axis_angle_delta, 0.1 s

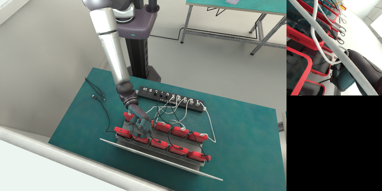R 731 300 208, 99 6 -10, -5 99 12, 0, tips 16 36 105, 19 57 108, 7 45 63, -10 43 56, -22 42 51. Base. Camera 796 372 754, -42 -18 -89, -28 96 -6

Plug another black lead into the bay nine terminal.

position: -0.1 0.0 -0.4; rotation: -0.61 0.37 -0.70 4.0; gripper: 0.0; thumb: 0.4 1.8 -1.0; index: 0.4 -1.8 -1.1; middle: 0.0 -0.1 0.0; ring: 0.0 0.0 0.0; little: 0.0 0.0 0.0
base: 0.0 0.0 0.0
